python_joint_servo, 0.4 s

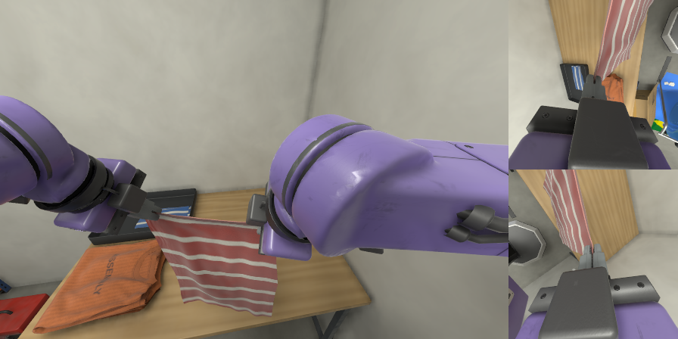R joints 154 35 84 121 -34 -92 29, 349 -21 1335, 54 17 -82, 84 -13 53, 6. L joints 154 65 78 127 -29 -112 0, 379 199 1338, 52 -9 -85, -83 14 -53, 2. Torso joints 831. Base. Head 0 30. Camera 141 0 1572, 87 0 -50, 0 -100 0
right.servo_j([2.694, 0.607, 1.458, 2.109, -0.591, -1.612, 0.508])
right.gripper.move(0.006)
left.servo_j([2.692, 1.134, 1.368, 2.208, -0.513, -1.952, -0.004])
left.gripper.move(0.002)
torso.move(0.831)
base.move(0.000, 0.000, 0.000)
head.move(0.002, 0.525)

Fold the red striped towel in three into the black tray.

right.servo_j([2.698, 0.612, 1.460, 2.115, -0.588, -1.613, 0.510])
right.gripper.move(0.005)
left.servo_j([2.696, 1.132, 1.369, 2.210, -0.509, -1.954, 0.001])
left.gripper.move(0.000)
base.move(0.028, 0.002, 0.123)
